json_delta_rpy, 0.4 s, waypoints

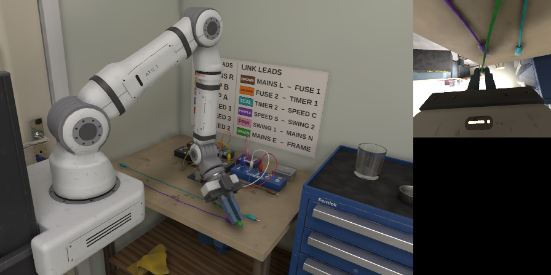R 346 -274 44, -29 -74 -61, 93 -37 1, 11. Base. Camera -376 -642 602, 78 52 -36, 56 -82 3

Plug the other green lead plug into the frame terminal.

{"arm": {"position": {"x": 88.4, "y": 1.5, "z": 91.6}, "rotation": {"roll": 18.3, "pitch": -11.3, "yaw": -8.1}, "grip": 0.00}, "base": {"forward": 0.1, "left": 0.0, "turn_left": 0.0}}
